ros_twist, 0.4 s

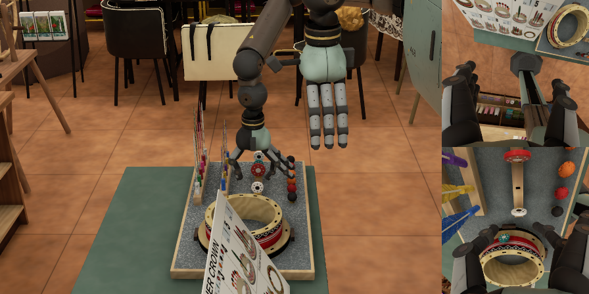R 471 -252 895, 1 0 -100, -100 10 -1, 59, tips 0 -39 145, 23 102 129, 0 38 146, -23 100 131. L 387 214 1258, 0 0 -100, 0 -100 0, 126, tips 0 76 145, 23 -74 147, 0 -74 147, -23 -74 147. Base. Camera 588 1218 1727, -2 -89 -45, -100 5 -5

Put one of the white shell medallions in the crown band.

right_twist: {linear: {x: -0.018, y: -0.028, z: -0.022}, angular: {x: 0.01, y: 0.03, z: -0.06}}
right_gripper: {position: 0.060}
right_thumb: {thumb_x: 0.000, thumb_y: 0.000, thumb_z: 0.000}
right_index: {index_x: 0.000, index_y: 0.000, index_z: 0.000}
right_middle: {middle_x: 0.000, middle_y: 0.000, middle_z: 0.000}
right_ring: {ring_x: 0.000, ring_y: 0.003, ring_z: -0.002}
left_twist: {linear: {x: 0.001, y: 0.000, z: 0.000}, angular: {x: 0.00, y: 0.00, z: 0.00}}
left_gripper: {position: 0.126}
left_thumb: {thumb_x: 0.000, thumb_y: 0.000, thumb_z: 0.000}
left_index: {index_x: 0.000, index_y: 0.000, index_z: 0.000}
left_middle: {middle_x: 0.000, middle_y: 0.000, middle_z: 0.000}
left_ring: {ring_x: 0.000, ring_y: 0.000, ring_z: 0.000}
cmd_vel: {linear: {x: 0.000, y: 0.000}, angular: {z: 0.000}}
